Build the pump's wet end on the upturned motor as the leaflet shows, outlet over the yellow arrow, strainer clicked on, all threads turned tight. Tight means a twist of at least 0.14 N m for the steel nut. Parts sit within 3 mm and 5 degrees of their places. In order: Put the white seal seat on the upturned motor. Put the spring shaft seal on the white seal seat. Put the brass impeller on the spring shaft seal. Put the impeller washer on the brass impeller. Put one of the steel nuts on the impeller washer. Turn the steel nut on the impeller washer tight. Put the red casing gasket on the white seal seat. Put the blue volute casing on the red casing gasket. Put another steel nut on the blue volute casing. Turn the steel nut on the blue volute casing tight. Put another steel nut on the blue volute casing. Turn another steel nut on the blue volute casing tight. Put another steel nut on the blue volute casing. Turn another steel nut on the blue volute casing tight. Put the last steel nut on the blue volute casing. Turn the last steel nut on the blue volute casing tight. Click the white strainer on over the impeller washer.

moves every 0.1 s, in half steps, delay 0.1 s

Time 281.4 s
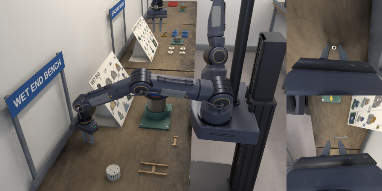C531 R516624635500600500400500503025e593567622 L424721504500600500414500551030e494629490

hold
L503498500500500500497
hold
L503484500500498500497
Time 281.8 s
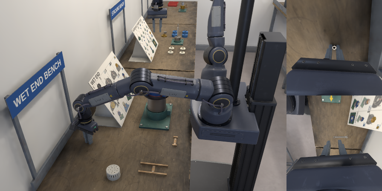C531 R516624635500600500400500503025e593567622 L425721504500600500414500551012e494629490

L504460501502492501497
L511436506502478501497
L521420512500456500497
L538410523500436500500
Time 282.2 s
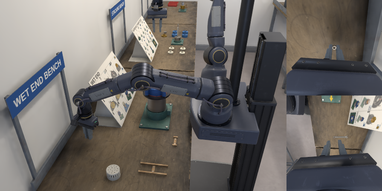C531 R516624635500600500400500503025e593567622 L426712505499600500409499541012e496623489

L554406532500420500500
L568406540501414498500
L577410545501412498500
L583418550500410497500e566410536
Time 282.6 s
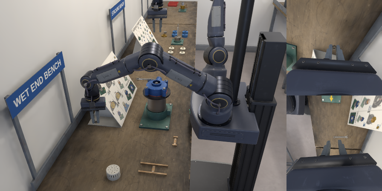C531 R516624635500600500400500503025e593567622 L437693513499600500401499484012e505603492

L589424552498410499500
L592432555498410499500
L598436557501410498500
L595444558501412498500
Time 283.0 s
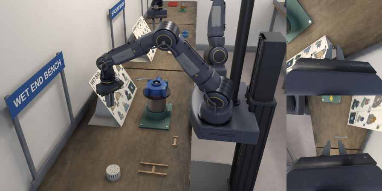C531 R516624635500600500400500503025e593567622 L456677524499600500432499427012e520584499

L598448560500410500500
L601452563500408500500
L603456561501410498500
L603462561501410498500
